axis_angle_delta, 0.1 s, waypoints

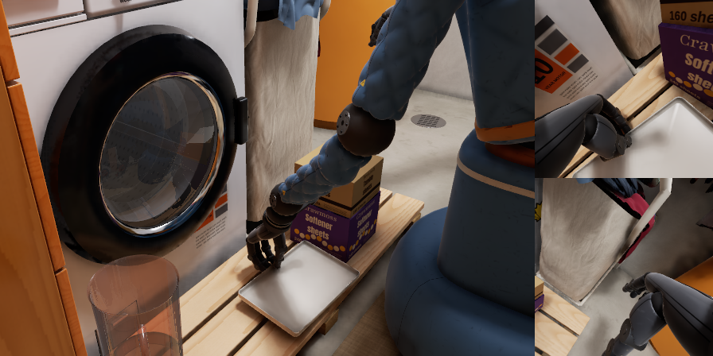R 494 -302 515, 0 0 -100, 100 0 0, 96, tips 17 -13 122, 29 106 123, 6 107 125, -18 107 121. L 500 235 106, -27 -1 -96, -96 8 26, 0, tips 18 -41 121, 24 -56 123, 6 -57 123, -13 -57 121. Camera -51 1021 891, 51 -70 -50, -81 -59 1

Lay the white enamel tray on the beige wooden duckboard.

right position: 0.0 0.0 0.0; index: 0.0 0.0 0.0; middle: 0.0 0.0 0.0; ring: 0.0 0.0 0.0
left position: -0.1 0.1 -0.1; rotation: 0.61 0.79 -0.08 0.2; thumb: 0.4 -2.2 -1.1; index: -0.1 1.6 -0.7; middle: 0.0 0.4 -0.2; ring: 0.0 0.2 -0.2
